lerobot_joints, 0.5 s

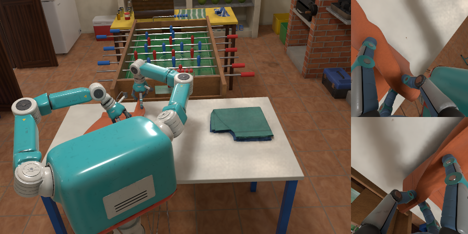R joints 77 66 -62 77 86 -91 -33, 574 -402 118, 11 -5 -99, 50 87 1, 2, tips 0 8 117, 75 0 122, 0 23 120, -75 0 122. L joints 111 15 -72 91 -62 60 -24, 276 -184 204, -26 -45 -85, -42 -74 52, 0, tips 0 -11 117, 75 0 122, 0 -24 121, -75 0 122. Torso joints 358. Base. Camera -882 255 1055, 71 -43 -56, -54 -84 -5
{"right_j1.pos": 77.4, "right_j2.pos": 66.3, "right_j3.pos": -61.9, "right_j4.pos": 77.4, "right_j5.pos": 85.8, "right_j6.pos": -90.6, "right_j7.pos": -32.8, "right_grip.pos": 1, "right_thumb_x.pos": 0.0, "right_thumb_y.pos": 7.8, "right_thumb_z.pos": 117.4, "right_index_x.pos": 75.4, "right_index_y.pos": 0.0, "right_index_z.pos": 121.9, "right_middle_x.pos": 0.0, "right_middle_y.pos": 22.9, "right_middle_z.pos": 120.0, "right_ring_x.pos": -75.4, "right_ring_y.pos": 0.0, "right_ring_z.pos": 121.7, "left_j1.pos": 110.9, "left_j2.pos": 14.8, "left_j3.pos": -72.0, "left_j4.pos": 91.1, "left_j5.pos": -62.2, "left_j6.pos": 60.1, "left_j7.pos": -23.7, "left_grip.pos": 0, "left_thumb_x.pos": 0.0, "left_thumb_y.pos": -11.1, "left_thumb_z.pos": 116.5, "left_index_x.pos": 75.5, "left_index_y.pos": 0.0, "left_index_z.pos": 122.0, "left_middle_x.pos": 0.0, "left_middle_y.pos": -24.1, "left_middle_z.pos": 120.6, "left_ring_x.pos": -75.3, "left_ring_y.pos": 0.0, "left_ring_z.pos": 121.9, "t1.pos": 357.8, "forward.pos": 0.0, "left.pos": 0.0, "turn_left.pos": 0.0}

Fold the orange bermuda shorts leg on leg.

{"right_j1.pos": 81.3, "right_j2.pos": 59.4, "right_j3.pos": -62.6, "right_j4.pos": 71.8, "right_j5.pos": 83.8, "right_j6.pos": -92.5, "right_j7.pos": -30.8, "right_grip.pos": 0, "right_thumb_x.pos": 0.0, "right_thumb_y.pos": 29.5, "right_thumb_z.pos": 94.7, "right_index_x.pos": 75.0, "right_index_y.pos": 0.0, "right_index_z.pos": 122.1, "right_middle_x.pos": 0.0, "right_middle_y.pos": -16.2, "right_middle_z.pos": 90.0, "right_ring_x.pos": -75.5, "right_ring_y.pos": 0.0, "right_ring_z.pos": 121.6, "left_j1.pos": 108.3, "left_j2.pos": 22.8, "left_j3.pos": -71.1, "left_j4.pos": 95.6, "left_j5.pos": -61.0, "left_j6.pos": 63.9, "left_j7.pos": -27.3, "left_grip.pos": 0, "left_thumb_x.pos": 0.0, "left_thumb_y.pos": -31.9, "left_thumb_z.pos": 93.6, "left_index_x.pos": 75.1, "left_index_y.pos": 0.0, "left_index_z.pos": 122.2, "left_middle_x.pos": 0.0, "left_middle_y.pos": 15.5, "left_middle_z.pos": 90.6, "left_ring_x.pos": -75.7, "left_ring_y.pos": 0.0, "left_ring_z.pos": 122.2, "t1.pos": 357.8, "forward.pos": -0.3, "left.pos": 0.0, "turn_left.pos": 0.0}
